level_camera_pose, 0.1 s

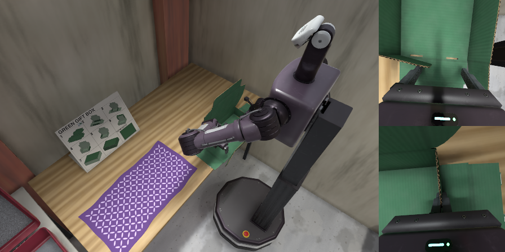R 395 1275 1130, -29 92 27, 68 0 73, 3. L 203 1247 868, 20 96 20, 72 0 -69, 100. Base. Camera 2073, 1 77 64, 100 -1 0
R599819532471592527568500573003 L551812467520596520572500431100 B500500500

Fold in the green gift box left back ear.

R599821533471592526569500573004 L555812471516598516572500431100
